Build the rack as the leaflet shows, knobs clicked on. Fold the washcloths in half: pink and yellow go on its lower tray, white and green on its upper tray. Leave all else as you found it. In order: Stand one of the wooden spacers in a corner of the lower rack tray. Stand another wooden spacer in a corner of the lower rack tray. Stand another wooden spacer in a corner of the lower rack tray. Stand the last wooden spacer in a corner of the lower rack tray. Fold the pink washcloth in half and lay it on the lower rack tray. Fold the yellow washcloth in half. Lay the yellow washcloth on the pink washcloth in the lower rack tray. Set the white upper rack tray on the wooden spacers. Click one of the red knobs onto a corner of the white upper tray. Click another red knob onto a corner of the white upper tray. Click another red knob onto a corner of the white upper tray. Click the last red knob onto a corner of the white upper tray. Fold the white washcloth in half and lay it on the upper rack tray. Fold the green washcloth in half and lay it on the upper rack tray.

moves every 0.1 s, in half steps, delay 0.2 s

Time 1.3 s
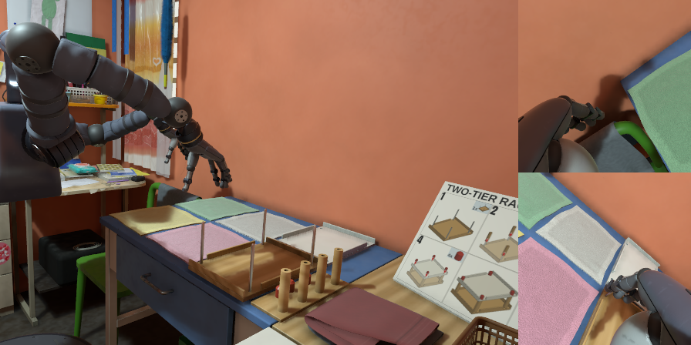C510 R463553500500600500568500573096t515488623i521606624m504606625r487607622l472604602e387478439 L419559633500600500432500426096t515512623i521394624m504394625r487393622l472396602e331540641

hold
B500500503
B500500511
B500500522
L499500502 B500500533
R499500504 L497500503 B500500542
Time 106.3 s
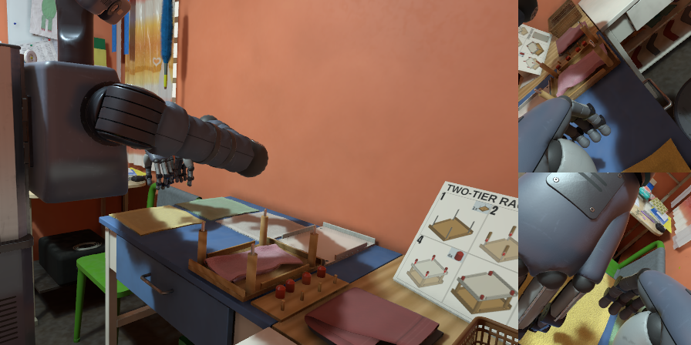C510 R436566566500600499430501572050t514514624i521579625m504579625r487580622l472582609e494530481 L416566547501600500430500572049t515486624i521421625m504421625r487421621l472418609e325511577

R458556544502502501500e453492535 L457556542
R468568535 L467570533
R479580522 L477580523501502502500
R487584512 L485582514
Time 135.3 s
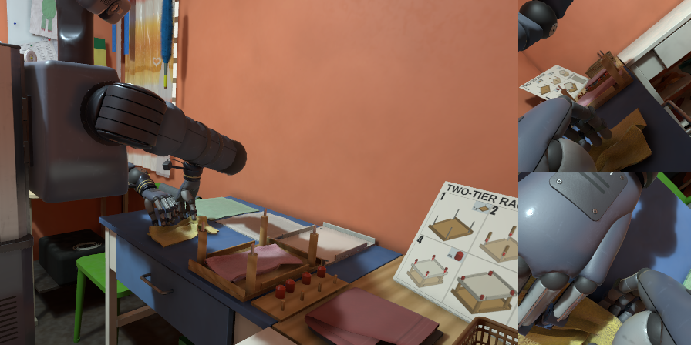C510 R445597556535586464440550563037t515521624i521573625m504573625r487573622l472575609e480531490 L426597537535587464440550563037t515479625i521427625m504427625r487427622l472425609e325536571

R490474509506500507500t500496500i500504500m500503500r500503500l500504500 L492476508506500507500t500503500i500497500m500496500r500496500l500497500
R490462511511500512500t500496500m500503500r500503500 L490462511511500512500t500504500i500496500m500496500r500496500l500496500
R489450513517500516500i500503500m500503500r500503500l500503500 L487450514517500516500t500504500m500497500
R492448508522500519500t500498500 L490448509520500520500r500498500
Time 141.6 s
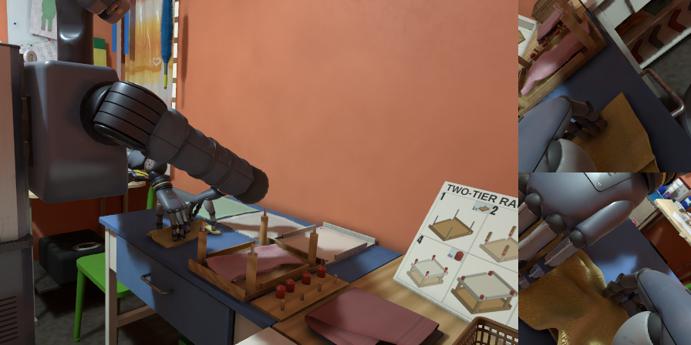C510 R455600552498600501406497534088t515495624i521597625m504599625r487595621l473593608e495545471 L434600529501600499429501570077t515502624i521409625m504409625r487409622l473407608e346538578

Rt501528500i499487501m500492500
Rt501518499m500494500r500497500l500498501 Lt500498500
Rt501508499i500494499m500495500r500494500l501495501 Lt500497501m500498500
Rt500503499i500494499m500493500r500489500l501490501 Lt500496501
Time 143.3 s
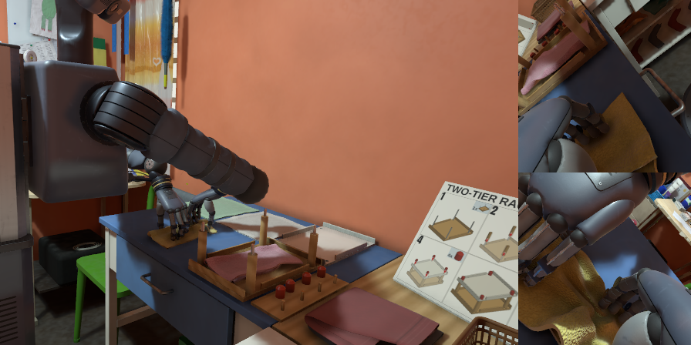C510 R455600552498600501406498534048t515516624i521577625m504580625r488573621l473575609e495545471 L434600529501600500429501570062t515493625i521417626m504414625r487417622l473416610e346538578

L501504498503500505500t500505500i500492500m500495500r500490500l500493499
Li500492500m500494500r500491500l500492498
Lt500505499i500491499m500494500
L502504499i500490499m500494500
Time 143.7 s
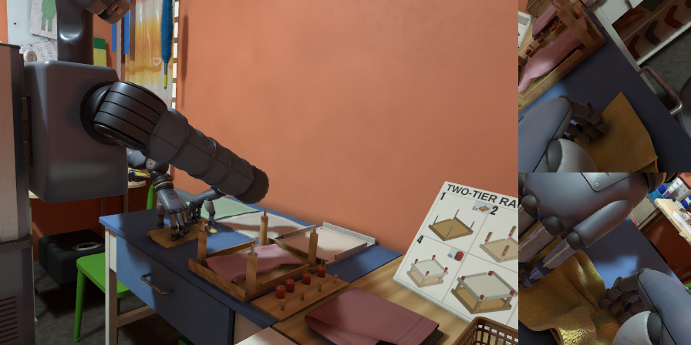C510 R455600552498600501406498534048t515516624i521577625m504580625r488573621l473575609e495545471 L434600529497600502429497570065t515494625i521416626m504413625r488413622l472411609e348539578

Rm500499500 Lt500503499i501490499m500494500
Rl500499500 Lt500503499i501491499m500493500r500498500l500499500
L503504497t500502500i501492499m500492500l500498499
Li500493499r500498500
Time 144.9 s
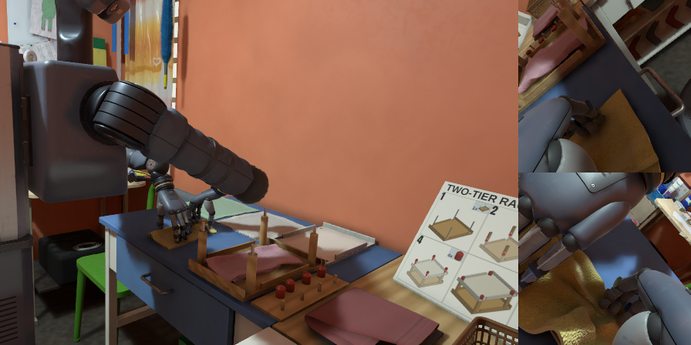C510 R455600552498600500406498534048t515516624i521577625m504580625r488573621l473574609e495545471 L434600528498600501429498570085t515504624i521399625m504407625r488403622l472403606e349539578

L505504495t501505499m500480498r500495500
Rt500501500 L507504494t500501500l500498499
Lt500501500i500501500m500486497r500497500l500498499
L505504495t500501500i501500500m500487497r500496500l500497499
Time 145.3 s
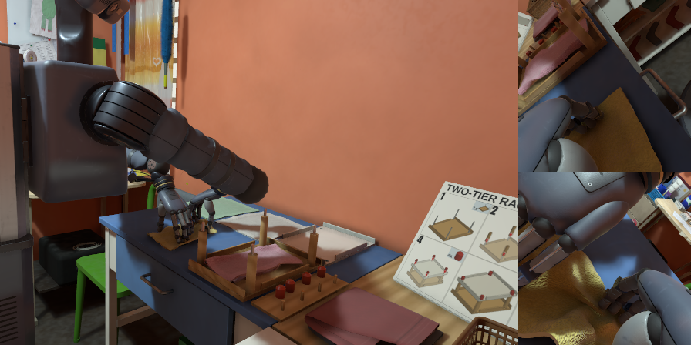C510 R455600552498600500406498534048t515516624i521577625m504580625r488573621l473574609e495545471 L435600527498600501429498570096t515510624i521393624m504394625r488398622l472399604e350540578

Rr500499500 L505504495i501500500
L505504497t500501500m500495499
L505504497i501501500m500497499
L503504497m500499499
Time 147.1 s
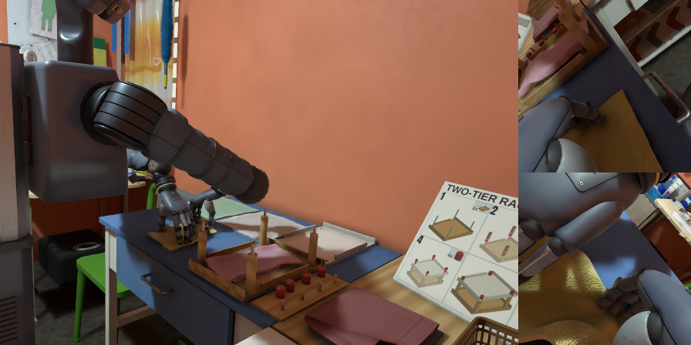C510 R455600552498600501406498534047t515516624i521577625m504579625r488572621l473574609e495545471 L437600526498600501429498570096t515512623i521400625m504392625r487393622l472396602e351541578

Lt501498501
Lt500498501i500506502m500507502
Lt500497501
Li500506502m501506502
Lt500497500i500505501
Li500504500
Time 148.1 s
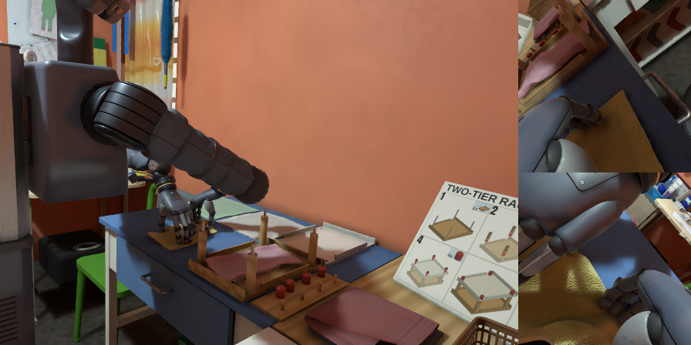C510 R455600552498600501406498534046t515516624i521577625m504579625r488572621l473574609e495545471 L437600526499600501429498570095t516509623i521403626m504394626r487393622l472396602e351541577

Lm500505501
hold
Lm500504501
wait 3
Li500501500
hold
Lm500504501
hold
hold
Li500502500
Lm500503501
Li500503501
Li500504501
hold
Li500504501
Li500504501
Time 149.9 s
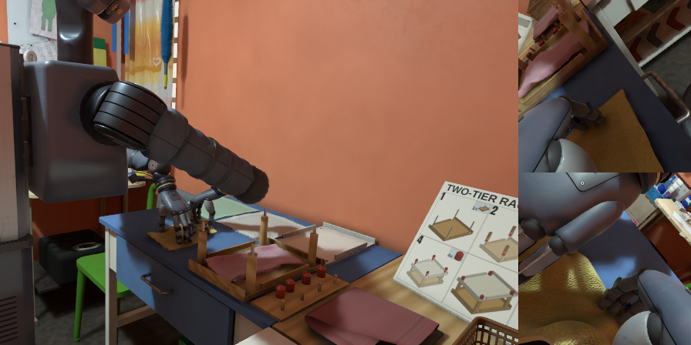C510 R455600552498600501406498534046t515516624i521577625m504579625r488572621l473574609e495545471 L437600526498600501429498570095t516509623i521402626m504394625r487393622l472396602e351541578

Li500505501m500503500
hold
hold
Lm500502501
hold
Li500505501
hold
hold
hold
Li500505501m500501500
hold
hold
Li500506501
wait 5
Lm500501501
hold
hold
hold
Lm500501500
Lm500500501
Lm500500501
Lm500500501
Lm500500499
Li500505501
hold
hold
Rt500499500i500501500m500501500r500501500l500501500
R500500500r500504500l500504500
R500494500t500490500i500511500m500509500r500515501l500513500 Lm500500501
R500490500t500496500i500505500m500503500r500509500l500507500
R501488502t500490500i500508500m500507500r500511500l501508500
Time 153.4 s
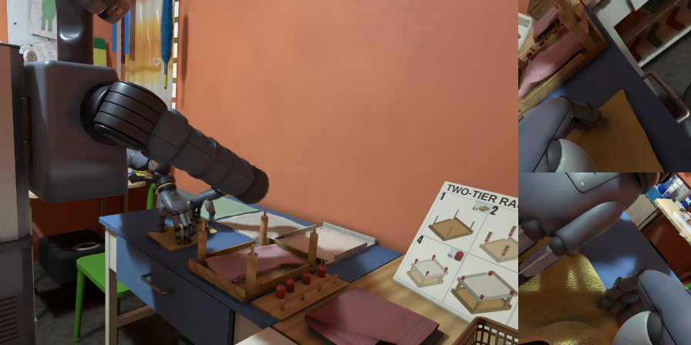C510 R455600552498600500406498534048t515516624i521577625m504580625r488575622l472577609e495544471 L437600526498600501429498570094t516508623i521404626m504394625r487393622l472396602e351541578

R501488502t500498500i500501500m500499500r500502499l500502500
R500488500m500499500 Li500504501
R502488499t500505500i500496500m500496500r500496500l500498499
R502488499t500503500i500500499m500499500r500494500l500496499
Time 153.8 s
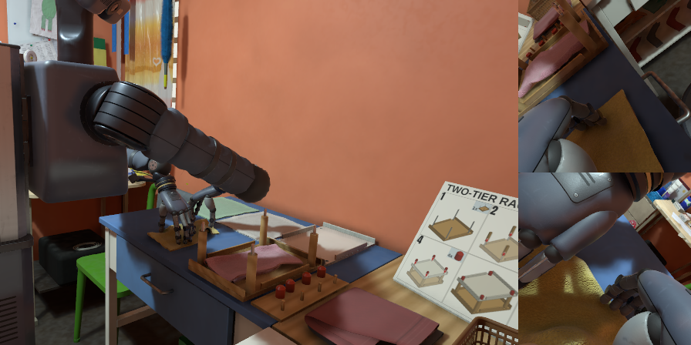C510 R455597552498600500406498534063t515508624i521585626m504585625r488586622l473587610e496544471 L437600526498600501429498570094t516508623i521404626m504394625r487393622l472396602e351541578

R499488498501502502500t501510500i500496500m500498500l500495500
R500488494503504503500t500503500i500497500m500497500l500498500 Li500503501
R500488485503508503500t500504500i500495500m500495500r500497500l500498500
R503488472504514507500t500503500i500498500m500499500r500498500 Li500502500
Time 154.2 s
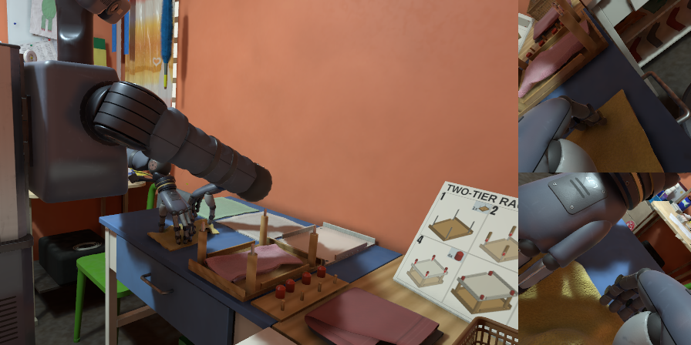C510 R455594552497600501406497535053t515514624i521582625m504582625r488580621l472582609e497543470 L437600526498600501429498570094t516508623i521404627m504394626r487393622l472396602e351541578

R504492462505518513500t501514498i500493499m500497499 Li500501500
R503500458505520513500t500503500i500497500m500498500l500499500 Li500500499
R503510462505518511500t500510498i500493499m500495499
R502522477502510508500t499493501i500502500m500500501
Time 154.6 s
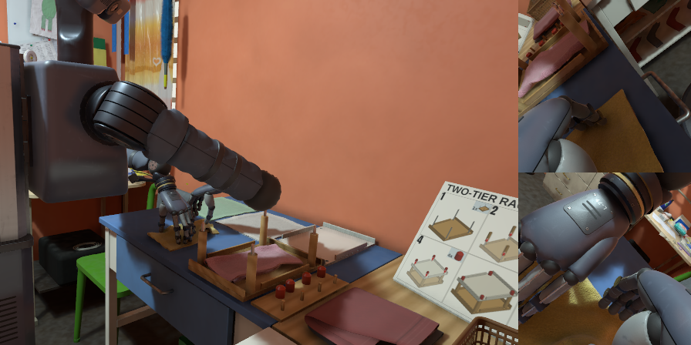C510 R455592545491599505411489545040t516523623i521576625m504578625r488578621l473580609e502545461 L437600526498600501429498570094t516508623i521403627m504394626r487393622l472396602e351541578

R502530493
R502526499i500504501 Li500502501
R500516500500500500500 Li500503501m500500499
hold
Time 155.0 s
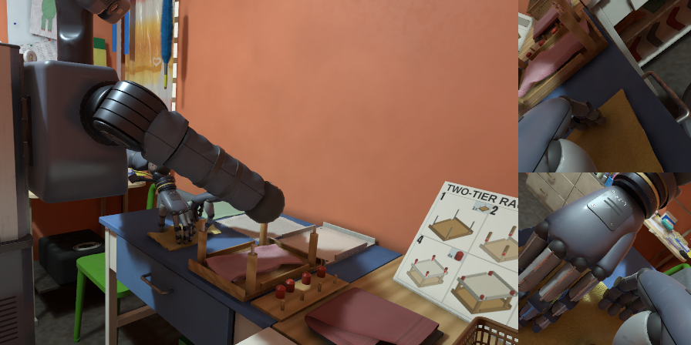C510 R455597541487599508415485550043t515519624i521577625m504577626r488578621l473580609e504550452 L436600526498600501429498570095t516508623i521402626m504393625r487393622l472396602e351541578

Rt501498500 Lm500501500
R500502500
hold
R500502500 Li500503501
hold
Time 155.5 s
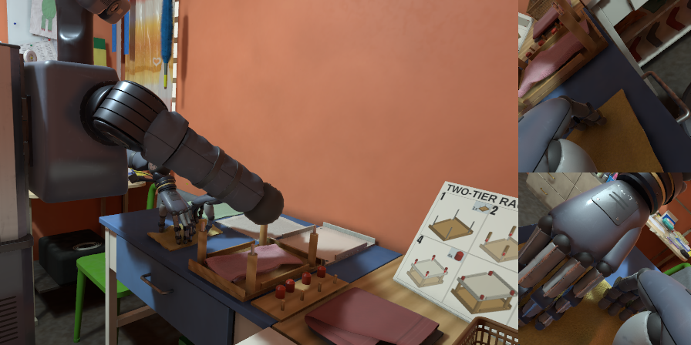C510 R456598541487599508415485550046t514517624i521578626m504578626r488578621l473580609e503551452 L436600526498600501429498570095t516508623i521403626m504393625r487393622l472396602e351541578

Lm500501501
Rt502499501
R500504500
Li500502500
Li500501500
R500504500
Rt502500500
hold
R498504501
Rt502501500
R502504499t502502500
R506504498
R510506499
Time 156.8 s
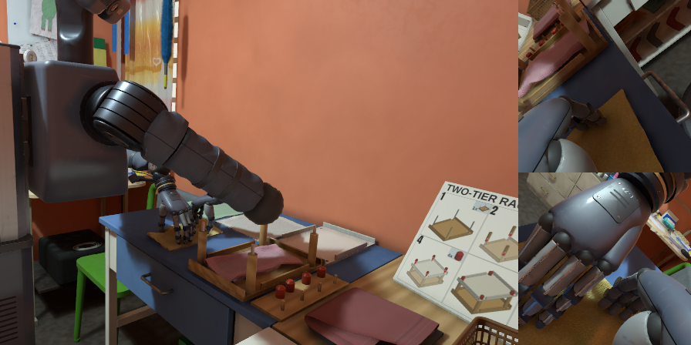C510 R456598541487599508415485550048t514515625i521578626m504578626r488578621l473580609e503551452 L437600526498600501429498570095t516508623i521403626m504394625r487393622l472396602e351541578

R516502500t500501500
R517502502t499500500
R518504504
R517504508
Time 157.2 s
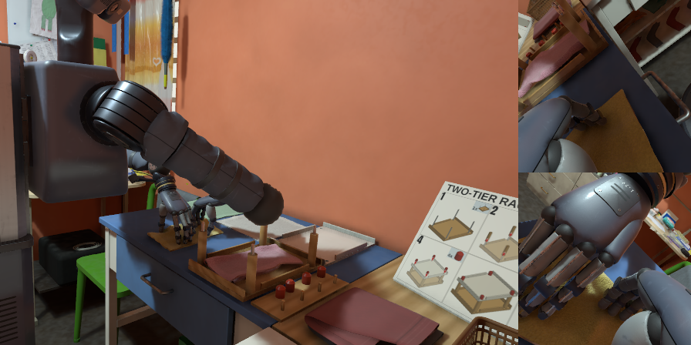C510 R457599541487599508415485550046t516517625i521578626m504578626r488578621l473580609e503551451 L436600526498600501429498570095t516508623i521403626m504393625r487393622l472396602e351541578

R515504511
R514506513t498498500
R514506513
R516506514t495497500 Lm500501500
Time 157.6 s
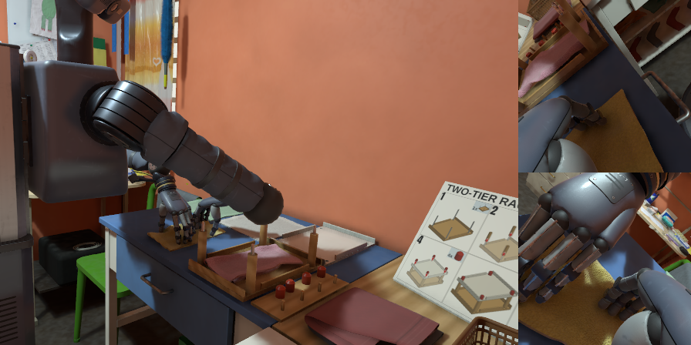C510 R461600542487599508415485550045t517518625i521578626m504578626r488578621l473580609e503551452 L436600526498600501429498570095t516508623i521403626m504393625r487393622l472396602e351541578

R516506514t494496500
R516506514t493496500
R518506514t492495500
R518506514t491495500
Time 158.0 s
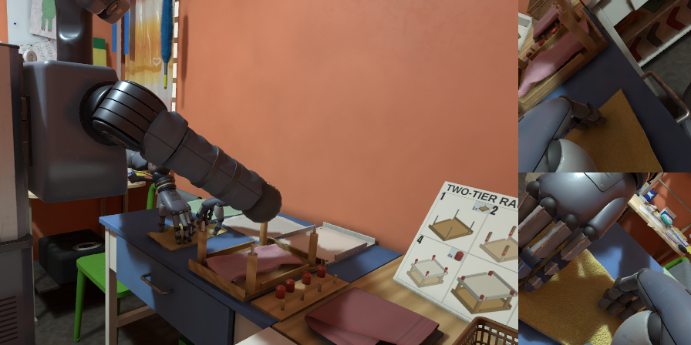C510 R463600544487599508415485551044t519519624i521578626m504578626r488578621l473580609e502550454 L436600526498600501429498570095t516508623i521403626m504393625r487393622l472396602e351541577

R519506516t490494500
R514506513t491494500
R513506511
R513506509t491493499
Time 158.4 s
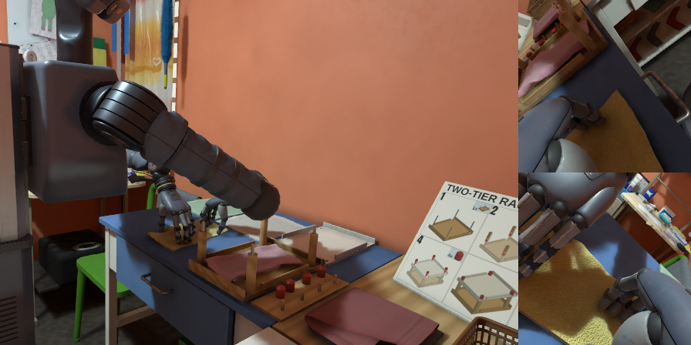C510 R466600547487599508415485551044t517519624i521578626m504578626r488578621l473580609e501550457 L436600526498600501429498570095t516508623i521403626m504393625r487393622l472396602e351541578

Rt491493499
Rt490492499
Lm501502501
Rt497497500
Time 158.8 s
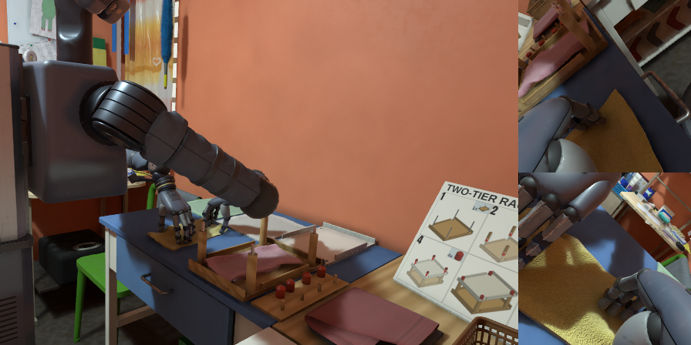C510 R468600549487599507415485551045t516518624i521578626m504578626r488578621l473580609e501549458 L436600526498600501429498570095t516508623i521403626m503393625r487393622l472396602e351541578

Rt502501501i500499500m500499500r500496500l500496500
Rt505507500i500496499m500497499r500494500l500494500
Rt506512499i500494499m500496499 Li500501500
Rt506513499i500494499r500496500l500497500
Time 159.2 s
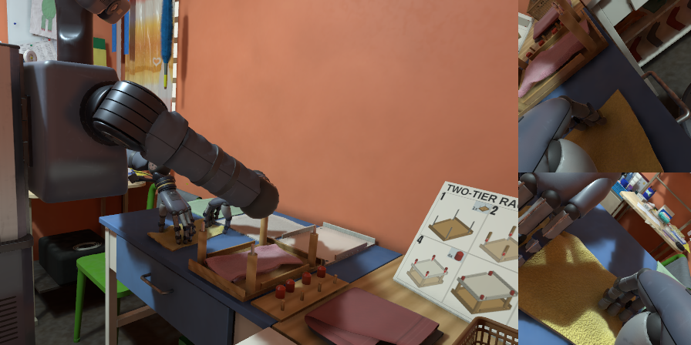C510 R468600549487599508415485550049t509513624i521577626m504577626r488576621l472577609e501549458 L437600526498600501429498570095t516508623i521403626m504394625r487393622l472396602e351541578

Rt503508500m500497500r500497500l500497500
Rt501502500i500498500m500497500r500496500l500496500
Rt500499501m500497500r500496500l500496500
Rl500497500 Li500502501
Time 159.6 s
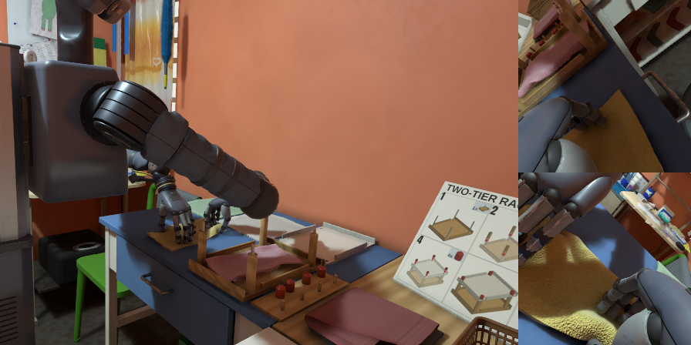C510 R468600549487599508415485550033t515525623i521571624m504574625r488571621l472573609e501549458 L437600526498600501429498570095t516508623i521403626m504394625r487393622l472396602e351541578

Rt500498500m500498500r500498500l500498500
Rt500499500i500499500m500498500r500498500l500498500 Lm501501500
hold
Li500501500
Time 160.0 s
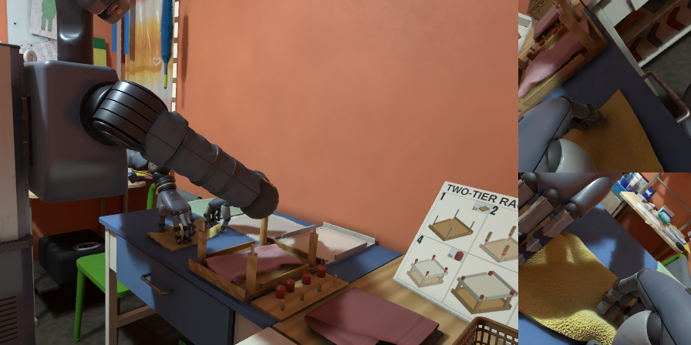C510 R468600549487599508415485550032t515523624i521570625m504571625r488566621l472568609e501549458 L437600526498600501429498570094t516508623i521403627m504394625r487393622l472396602e351541578

Rt500499500
Li500500499
Li499500500
Li499500500
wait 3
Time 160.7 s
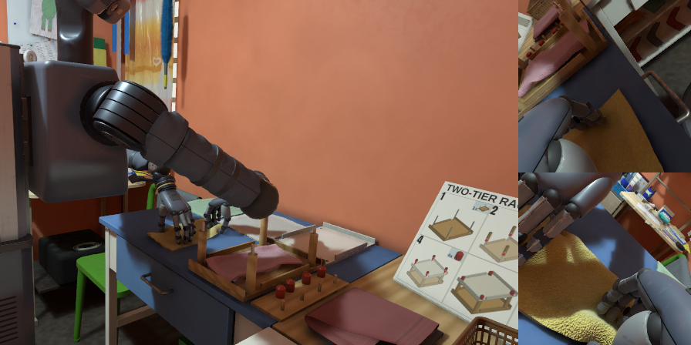C510 R468600549487599508415485550033t515522624i521570625m504570625r488565621l472568609e501549458 L436600526498600501429498570095t516508623i521403626m504393625r487393622l472396602e351541578

Lm501502501
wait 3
Rt500499500
hold
Lm501502500
hold
Rt500499501i500500501
Li499501500
hold
Rt500501500i500499500m500499500r500498500l500498500
R501500502m500498500 L501504502
R501496502i500499500 L501502502
R500490500t500499500m500499500r500501500l501500500 L500496500t499499500i499502501m501504501r500501500
R499482498t500497500i500503500m500503500r500506500l500505500 L500486500502500501500i499503501
R499480496500502500500t500495500i500506500m500506500r500511500l500511500 L501482498t499499501i500506501m500507500r500504500l500502501
R496486493500506500500t500495500i500506500m500507500r500511500l500512500 L505486495t500501501i501497500m500503500
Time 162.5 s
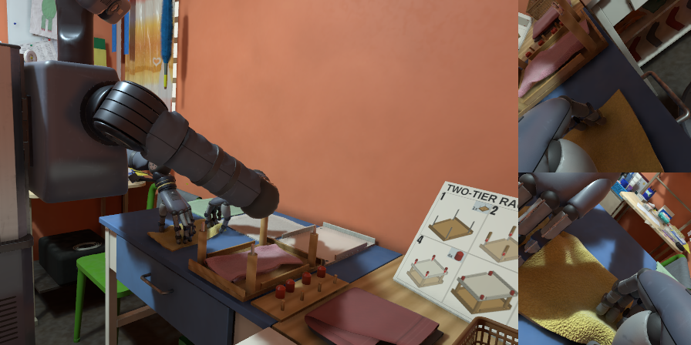C510 R469599549487599508415485550031t515523624i521569626m504569625r488564621l472566609e501549458 L436600526498600501429498570094t515508623i520403626m504394625r487393622l472396602e351540578

R494494491500506500500t500497500m500504500l500507500 L508494492t500498502i501496499m499503500r500505500l500504502
R494500493500504500500t500499500 L508498492499500498500i501495499
R497502495499504498500r499500500 L506500492499498498500t500494500i500501499m499504500r500504500
R497500495t500501500r500499500 L504500491t500497500r500504500l501503502
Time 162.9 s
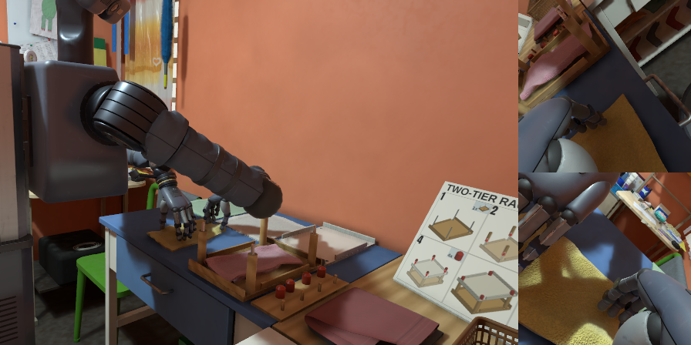C510 R468596548487599508417485553042t515518624i521575626m504575625r488576621l472578609e503548456 L437597525497600502429497570091t515508624i521403627m505400626r488398622l472398604e353540578

R495498495500502500500i500499500m500499500l500499500 L506500490t500498499i500502499m500504499l501504502
R497500495500504500500 L506502490t500497500i500503500m500504500r500504500l501505502
R497500495498504501500t500503500i500498500r500499500 L506502492t500496500i500504500m500505500r500504500l500506503
R497500495498504501500t500501500i500499500 L506500492498498499500t500495500i500505500m500505500r500504500l500502501
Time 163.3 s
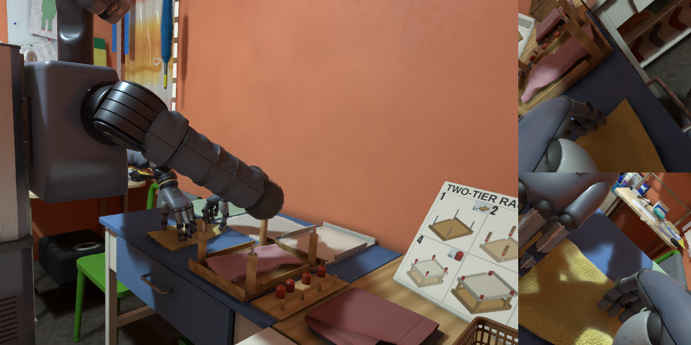C510 R467596547488599508418486555042t515518624i521575626m504575625r487576621l472578609e503549454 L439597523498600502428498569083t515503625i521404626m504404625r488403622l472402606e354541578

R497500495499504498500t500502500i500498500r500499500l500499500 L506500492m500505500r500504500l500505502
R497500495t500500501i500499500m500499500 L506500492t500496500i500504500m500505500r500504500
R497500497500504500500t500502500i500498500r500499500 L506500492t500496500i500504500m500505500r500504500l500507501
R497500497500504500500t500501500i500500499m500499500 L506500490t500496500i500504500m500505500r500504500
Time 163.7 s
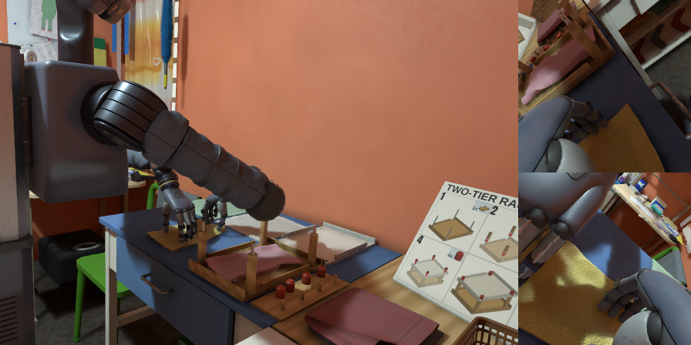C510 R466596546489599508419486558039t515520624i521574626m504575625r487575621l472577609e504549453 L440597521499600501427499569072t515498625i521410626m504410625r488407622l472407608e356542577

R497500495i500500499m500499500r500499500l500499500 L506500490499500498500t500491500i500504500m500505500r500505500l500505500
R496500493500504500500i500501500 L506500492499498498500t500496500i500504500m500505500l500503500
R497500495i500500501m500499500r500499500 L506500492t500491500i500505500m500505500r500510500l500505500
R497500495498504499500 L506500492t500497500i500505500m500505500r500505500l500504500
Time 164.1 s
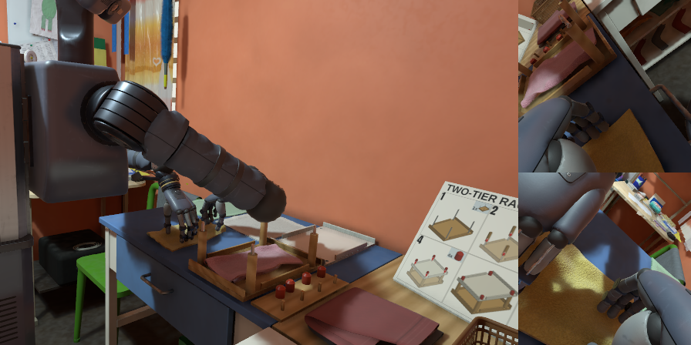C510 R466596545490599508421487559037t515521624i521572625m504573625r487574621l472576609e504549451 L442597519499600501427499569062t515492625i521414626m504416625r488413622l472415609e357543577

R497500495498504499500t500502500r500498500l500498500 L506500492t500496500i500505500m500505500r500505500l500505500
R494500493500504500500t500507499i500497499m500499500r500499500 L506500492t500497500i500505500m500505500r500505500l500504500
R494502493500504500500t500502499m499500500r500499500 L504504493499498498500t500496500i500505500m500505500l500505500
R496508493499504498500t500499500i500499500m500499500 L504508493t500496500i500505500r500506500l500503500
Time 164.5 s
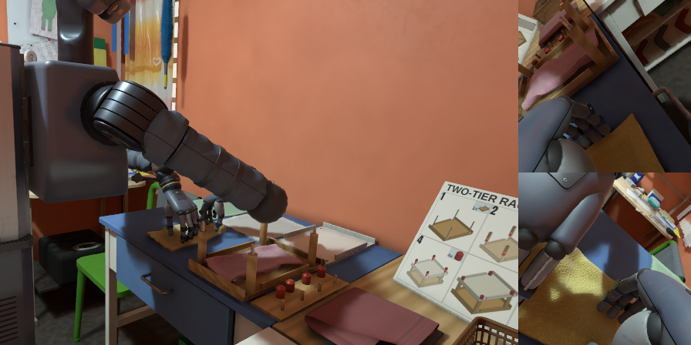C510 R465596544490599508423488562036t515522624i521573626m504572625r488573621l472575609e505549450 L443597518500600501427500568049t515486625i521420626m504423625r488420622l472421609e359544576

R497510497m500499500 L503510495t500496500i500504500
R499508498500502500500 L501510498m500501500
R500506500 L500506500t501489498i500506499m500504499r500506500l500506500
Lt500498500i500501500m501500500r500500499l500501500
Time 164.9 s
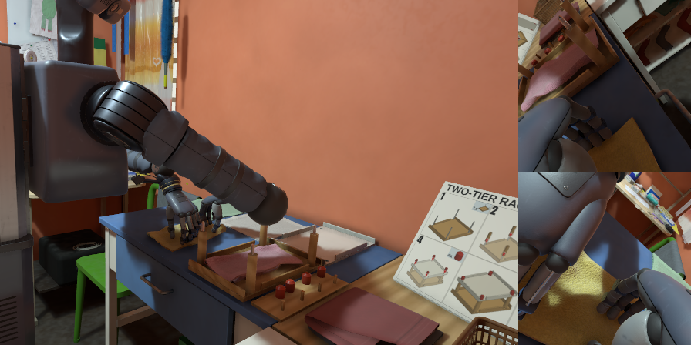C510 R464598542491599508424488564033t515523624i521571625m504572625r488572621l472574609e505550448 L444599516501600500426500568039t515481625i521426626m504427625r488427622l472425609e360546576

Lm500499500l500499500
Lr500497500
hold
R500500500 Lt500501500
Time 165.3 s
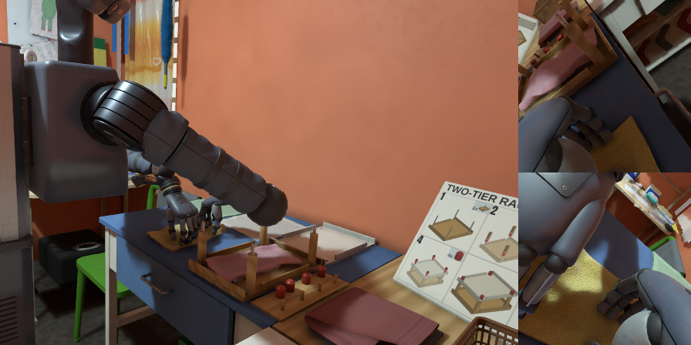C510 R464599542491599508425488565033t515523624i521571625m504571625r488572621l472574609e505550448 L444600516501600500426500568033t515477624i521429625m504429625r488429621l472427609e360546575

R500502500 L500502500498500499500
R500506500 L500504500
R498508501 L500504500
R498506501
R500504500 L500504500
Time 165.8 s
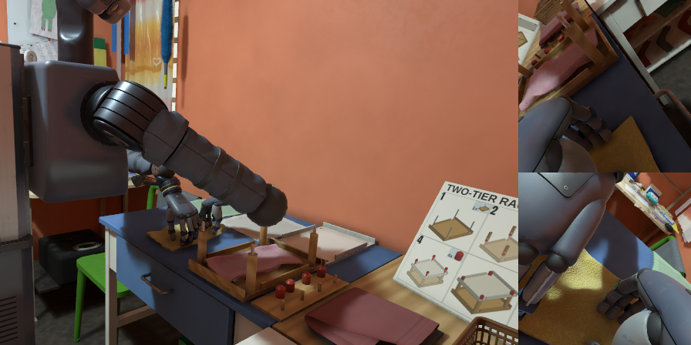C510 R464599542491599508425488565033t515523624i521571625m504571625r488572621l472574609e505550448 L444600516501600499426501568035t515478625i521428625m504428625r488427622l472425609e359546575

R500506500
R500508500 L500504500
Lt500501500
R500508500 Li501499500
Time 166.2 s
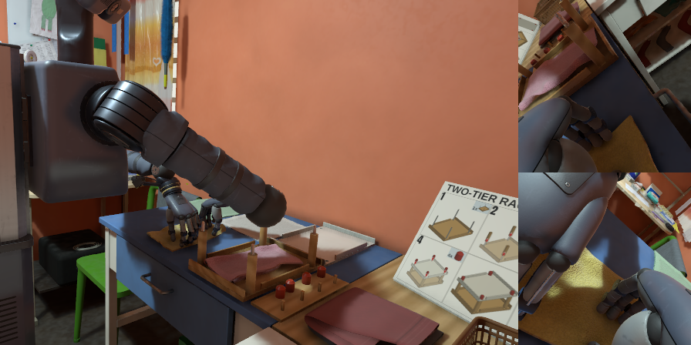C510 R464600542491599508425488565033t515523624i521571625m504571625r488572621l472574609e504551448 L444600516501600499426501568035t515478624i521428625m504428625r488427622l472425609e359547575

R498508501t500505500i500495500m500496500r500495500l501495500 L499504502t500495500i500505500m500505500r500505500l500505500
R497506503 L497506503
Ri500494500m500496500r500495500l500495500 L495506503i500506500r500505500l500505500
R495508505t500501500i500494500m500495500r500495500l500495500 L495504505498500501500t500494500i500506500m500505500r500505500l500505500
R493508506i500494499r500495500l500495500 L495504505i500506500m500505500r500505500l500505500
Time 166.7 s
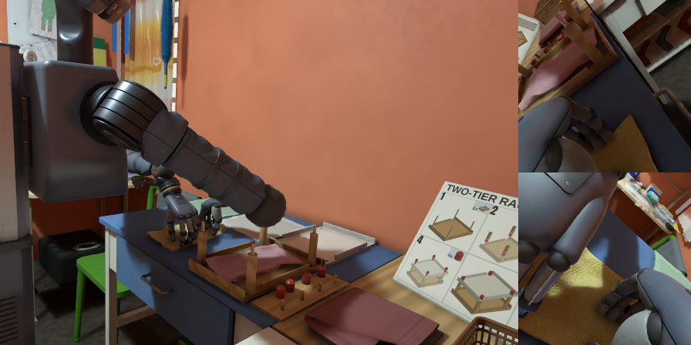C510 R464600542492599508425489565031t515522625i521568626m504569625r488568621l473570609e504551449 L444600516501600499426501568031t515477625i521431626m504431625r488431622l472429609e359547575

R493506506i500493499m500495500r500495500l500495500 L495506505t501494500i500507500m500505500r500506500l500505500
R495506505i500494500m500495500r500495500l500495500 L495506505t500494500i500507500m500505500r500506500l501505500
R495506505m500495500r500495500l500495500 L496506507t500494499i500508499m500505500r500506500l501505500
R495506505i500495500m500495500r500495500l500495500 L494506508t500493500i500509499m500506500r500506500l500505500
